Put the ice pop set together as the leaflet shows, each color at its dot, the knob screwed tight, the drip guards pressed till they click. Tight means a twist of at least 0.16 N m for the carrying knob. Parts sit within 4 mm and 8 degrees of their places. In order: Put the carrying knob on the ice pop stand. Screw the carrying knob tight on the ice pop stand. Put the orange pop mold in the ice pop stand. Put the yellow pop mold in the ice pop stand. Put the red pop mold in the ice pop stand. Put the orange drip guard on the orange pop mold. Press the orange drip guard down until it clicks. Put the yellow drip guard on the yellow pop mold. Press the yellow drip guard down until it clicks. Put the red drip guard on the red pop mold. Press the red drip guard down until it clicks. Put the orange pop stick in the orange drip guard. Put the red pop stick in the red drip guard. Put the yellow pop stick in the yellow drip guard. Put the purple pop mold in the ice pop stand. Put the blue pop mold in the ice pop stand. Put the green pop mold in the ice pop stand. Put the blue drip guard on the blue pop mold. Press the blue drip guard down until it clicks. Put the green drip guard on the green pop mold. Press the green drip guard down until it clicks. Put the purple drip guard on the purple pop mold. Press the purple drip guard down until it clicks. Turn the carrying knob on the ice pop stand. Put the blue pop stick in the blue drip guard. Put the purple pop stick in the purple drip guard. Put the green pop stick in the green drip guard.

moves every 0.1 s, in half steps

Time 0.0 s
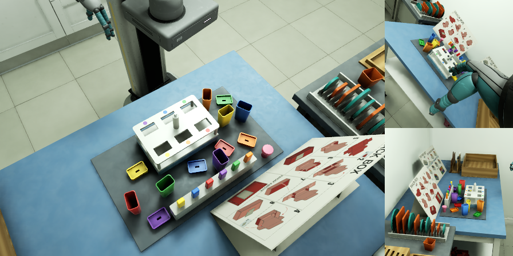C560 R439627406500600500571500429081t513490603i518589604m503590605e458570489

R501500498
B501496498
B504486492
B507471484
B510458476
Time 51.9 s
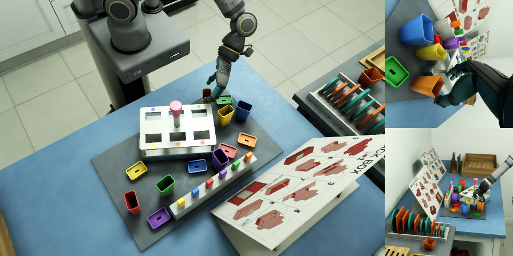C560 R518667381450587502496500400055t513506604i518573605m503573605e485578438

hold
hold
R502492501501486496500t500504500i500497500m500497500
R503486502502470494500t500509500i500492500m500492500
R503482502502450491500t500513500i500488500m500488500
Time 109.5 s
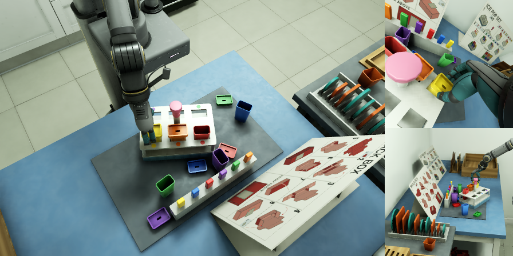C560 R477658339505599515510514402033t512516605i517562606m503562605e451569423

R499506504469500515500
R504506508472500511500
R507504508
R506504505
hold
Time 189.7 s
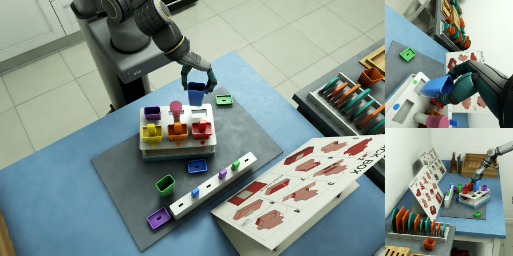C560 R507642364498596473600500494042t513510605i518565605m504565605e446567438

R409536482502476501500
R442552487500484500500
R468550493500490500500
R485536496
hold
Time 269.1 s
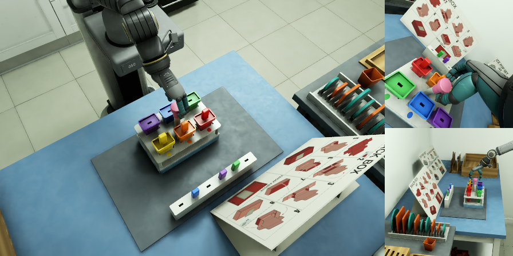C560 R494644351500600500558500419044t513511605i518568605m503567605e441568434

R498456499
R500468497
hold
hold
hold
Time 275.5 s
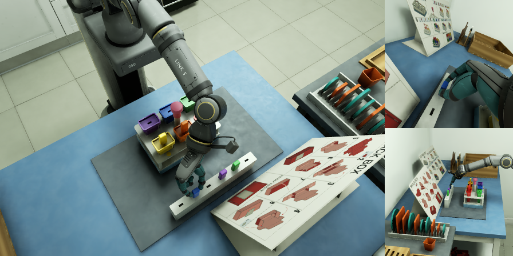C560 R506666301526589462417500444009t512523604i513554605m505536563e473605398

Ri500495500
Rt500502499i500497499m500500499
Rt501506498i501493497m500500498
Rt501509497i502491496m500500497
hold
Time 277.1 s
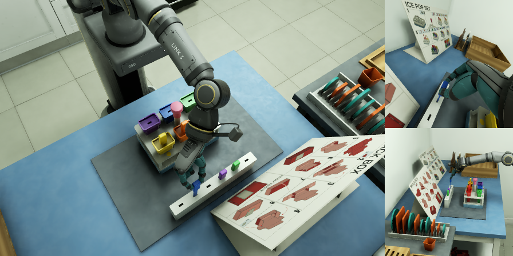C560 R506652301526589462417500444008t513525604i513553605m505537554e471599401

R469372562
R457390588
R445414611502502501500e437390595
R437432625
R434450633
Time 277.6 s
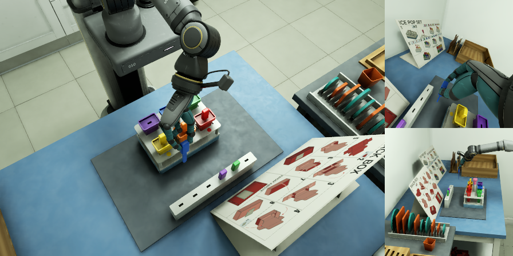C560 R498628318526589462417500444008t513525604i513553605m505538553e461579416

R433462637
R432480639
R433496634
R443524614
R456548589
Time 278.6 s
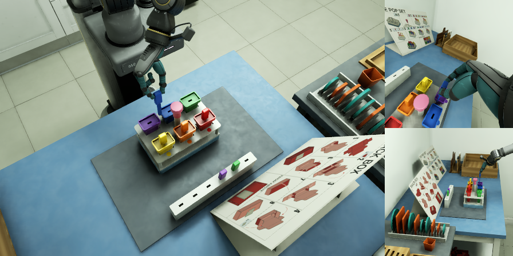C560 R481634353525589462417500444008t513525604i513553605m505538553e446567446

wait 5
R500502497
hold
hold
R500500497
hold
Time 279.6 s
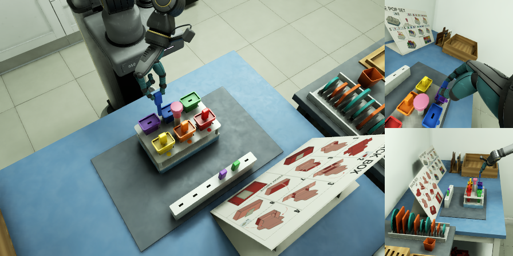C560 R481634352525589462417500444008t513525604i513553605m505538553e446567446

hold
R508500509
R519500519
R527500527
R530502530
R527504525
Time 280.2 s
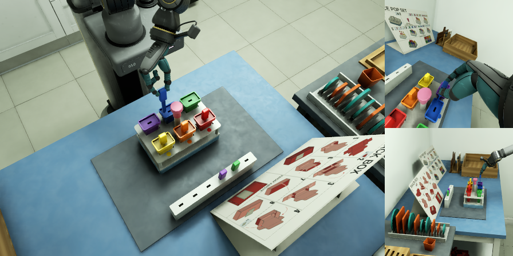C560 R485634356525589462417500444008t513525604i513553605m505538553e446567447

R519508519
R510512510
R505514504
R502514501
R501514498
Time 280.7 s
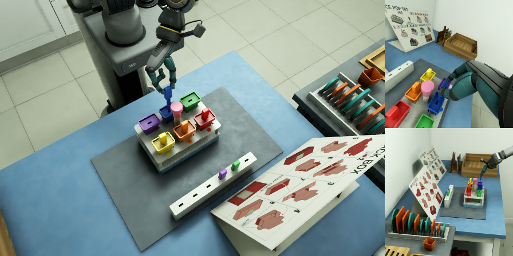C560 R487636359525589462417500444008t513525604i513553605m505538553e447567446

R498512499
R500512497
hold
hold
hold
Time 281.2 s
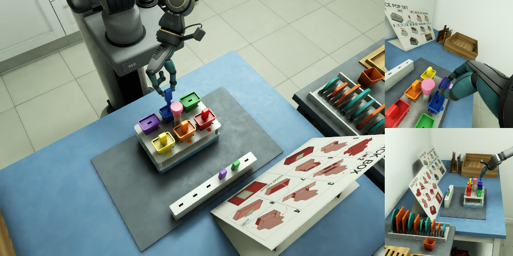C560 R487639358525589462417500444008t513525604i513553605m505538553e447567446

R500500500
Rt502510497
hold
hold
R498510499
R498520499
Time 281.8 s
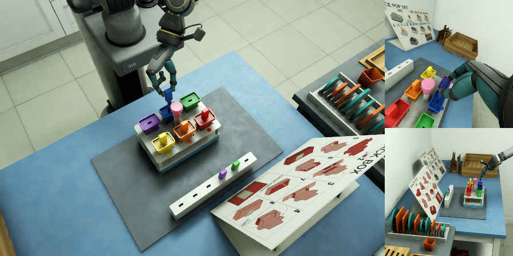C560 R487639359525589462417500444008t514525604i513553605m505538553e447567446

R500536497500498500500
R500546497
R500554497
R498552499501498498500
R500544500
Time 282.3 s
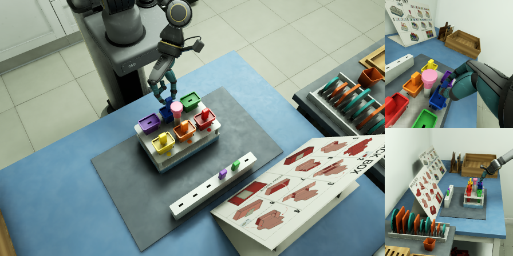C560 R487649358526589463418500443008t514525604i513553605m505538553e449567442

R500534500
R500524500
R498516499t501507498i501493498
Rt500502499i500498499
R500504497t500499500i500501500
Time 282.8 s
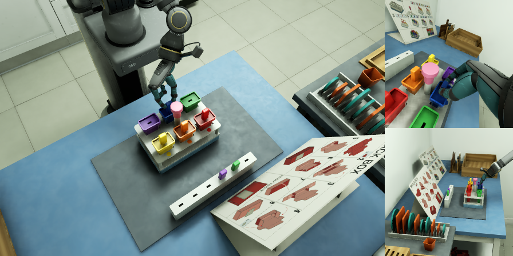C560 R487653359526589463418501443009t514524604i513553605m505538553e451568440

Rt500499500i500501500
Rt500498500i500502500
Rt500498500i500502500
Rt500497500i500503500
Rt500498500i500503500m500499502
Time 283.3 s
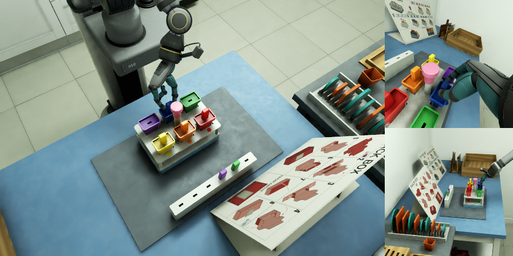C560 R487653358526589463418501443013t513521604i513557605m505538553e451568439

Rm500500505
Rm500500505
Rm500500505
Rm500499504
Rm500499503
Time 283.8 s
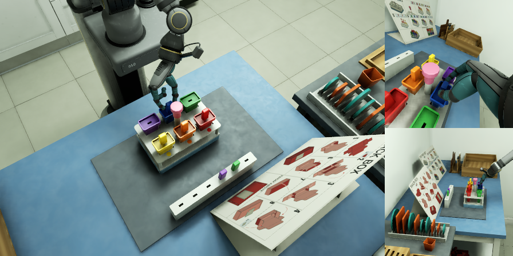C560 R487653358526589463418501443014t513521604i513558605m505536560e451568439

Rm500500503
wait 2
R500476500t500498500i500501500
R502452497
R512424484
R525412466
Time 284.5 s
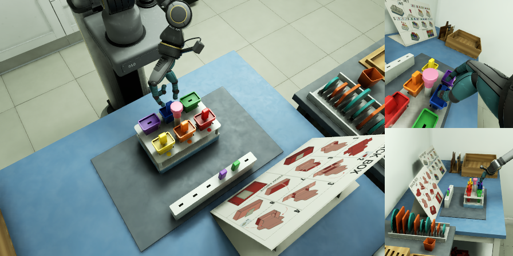C560 R488647358526589463418501443016t513519604i513559605m505537562e449567442

R549426437499500502500
R571454414
R587490395
R594518386
R595536381498498499500
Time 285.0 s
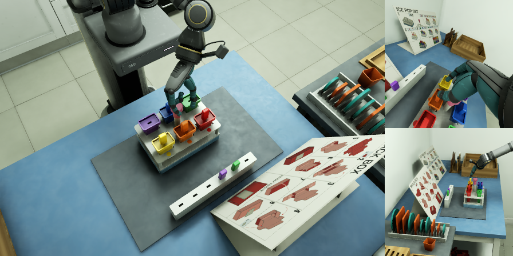C560 R500638344526589463418500443017t513519604i513559605m505537562e458572428

R595548381
R594554386
R591562391
R576570407
R558578426
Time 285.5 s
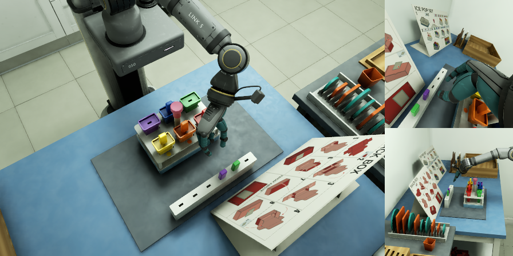C560 R520649319526589463418500443017t513519604i513559605m505537562e474592408

R537574453
R520562473
R510540487
R504520495
hold
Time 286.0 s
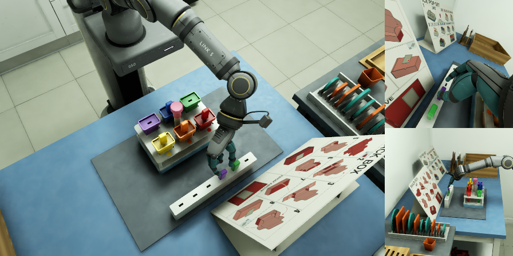C560 R525660313526589463418500442017t513519604i513559605m505537562e479604403

hold
hold
hold
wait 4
R496510502e494500495
R496520502
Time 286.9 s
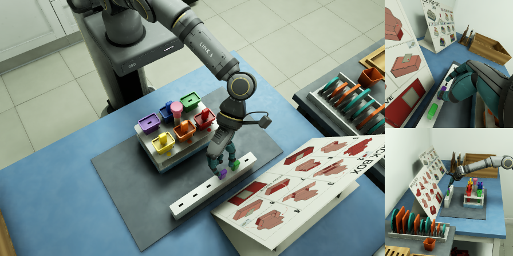C560 R525661313526589463418500442017t513519604i513559605m505537562e479604403

R496528502
R497530500
R500524500
R498516499
R498508499
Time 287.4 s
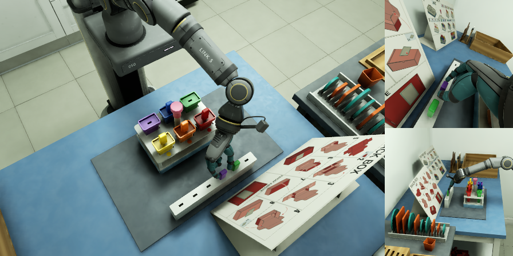C560 R525666313526589463418500442017t513519604i513559605m505537562e479606402

hold
hold
Rt500502500i500497500
Rt500504500i500495500
hold
Rt500504500i500495500
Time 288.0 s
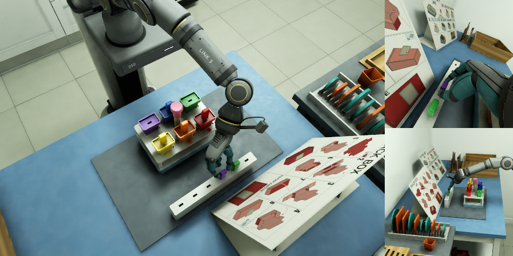C560 R525666313526589463418500442012t513522604i513556605m505537562e479606402

Rt500503500i500495500
Rt499503500i500495500
Rt500501500i500498499
R500500500t500505499i501495498m500500499
Rt501509498i502491497m500500497
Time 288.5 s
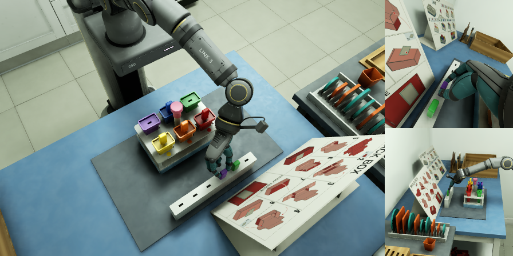C560 R525666313526589463418500442009t513523604i513553605m505537562e479606402

Rt501510497i501491497
Rt501510497i501490497m500500497
Rm500500497
hold
Rm500500497
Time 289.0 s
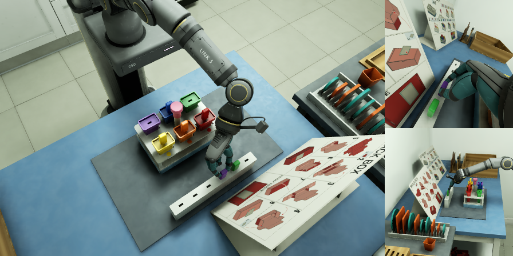C560 R525666313526589463418500442008t513524604i513552605m506537557e479606402

hold
hold
R497472500m500500498
R497442500
R497400500
R494372505m500501498
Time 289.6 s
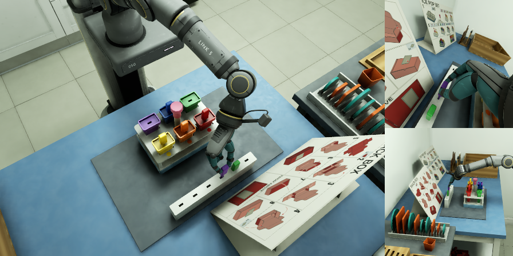C560 R524657314526589462418500442008t513524604i513552605m506537554e478603403

R474358518
R449358535
R418378557
R396402573500502500500
R378424584
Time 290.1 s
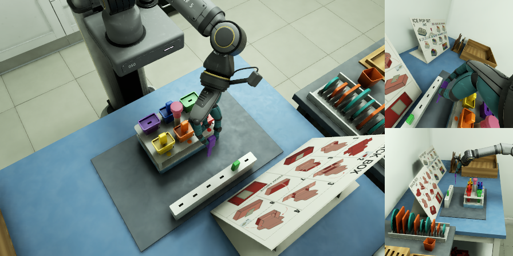C560 R512632323527589462418500442008t513524604i513552605m506538553e468585412

R369442590
R367456593502502501500
R368472591
R382504582
R404534566503504500500
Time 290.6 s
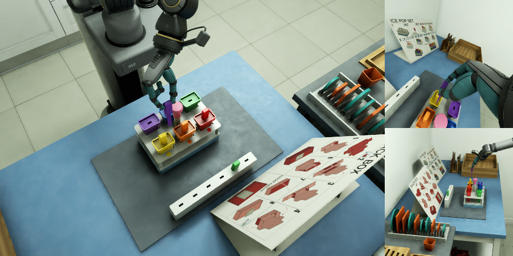C560 R487625340526588462418500443008t513524604i513552605m506538553e451569435

R435554544
R465556524
R484540511
R495522504502500501500
hold
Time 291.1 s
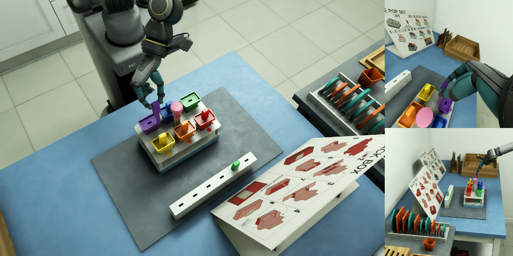C560 R480634345526589462417500444008t513524604i513552605m506538553e448567441

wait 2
R500500497
R493500500
R484500505
R472500511
R464500515
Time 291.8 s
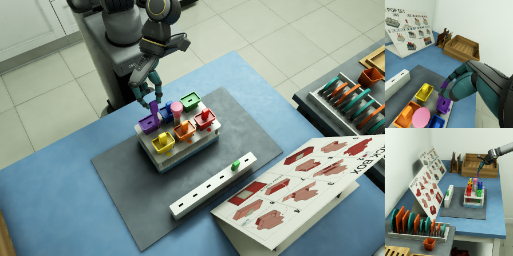C560 R479634346526589462417500444008t513524604i513552605m506538553e447567442

R465504514
R472508511
R482512507
R490514503
R496514499
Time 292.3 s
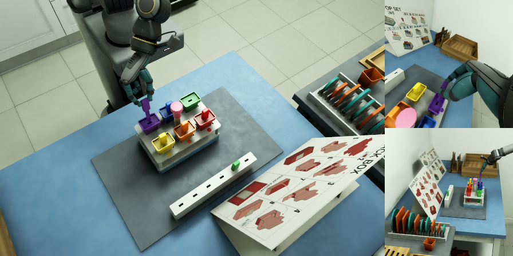C560 R473636348526589462417500444008t513524604i513552605m506538553e446567446

R498514499
R500514500
R500514500
hold
R500506497
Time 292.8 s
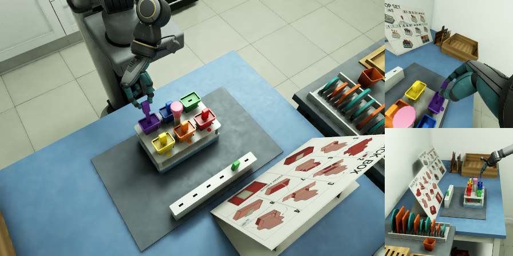C560 R473638348526589462417500444008t513524604i513552605m506538553e446567445

hold
hold
hold
R500510500
R500520500500498500500
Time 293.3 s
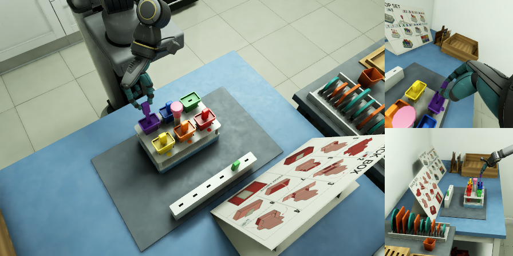C560 R473639348526589462417500444008t513524604i513552605m506538553e446567445

R502536501
R500546500499496502500
R500554500
R500552500
R500546500
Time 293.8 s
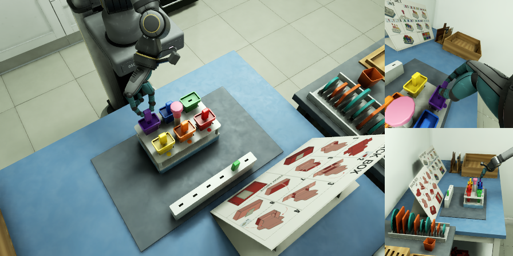C560 R473649348526589462418499442008t513524604i513552605m506538553e447567441

R501536498
R501524498
R500516497t500507498i501493498
R498508499t500502500i500498500
Rt500499500i500501500
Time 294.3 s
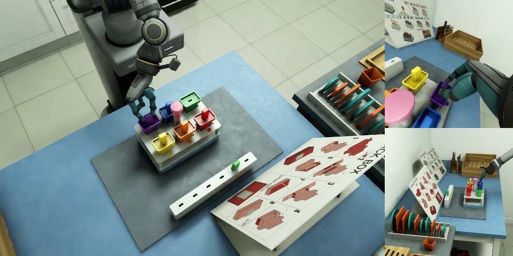C560 R473653348526589462418499442009t513524604i513553605m506538553e449568438

Rt500499500i500501500
Rt500498500i500502500
Rt500498500i500502500
Rt500497500i500502500
Rt500498500i500503500m500500502
Rt500499500i500503500m500499505
Rm500498506
Rm500499506
